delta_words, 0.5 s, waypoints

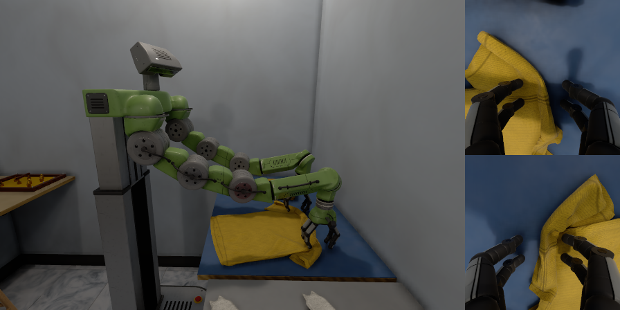R 321 540 786, -6 100 0, -100 -6 -6, 61, tips 18 -39 146, 18 39 146, -18 39 147, -18 -39 146. L 310 540 1073, -11 99 0, 99 11 -1, 62, tips 18 39 146, 18 -39 147, -18 -39 146, -18 39 146. Base. Camera 563, 0 24 97, 100 1 0

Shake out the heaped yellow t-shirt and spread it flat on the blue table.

R right 2 tipright 1 close 1t500500500i500500500m500499500r500501500 L right 3 tipright 1 close 1i500501500m500500500
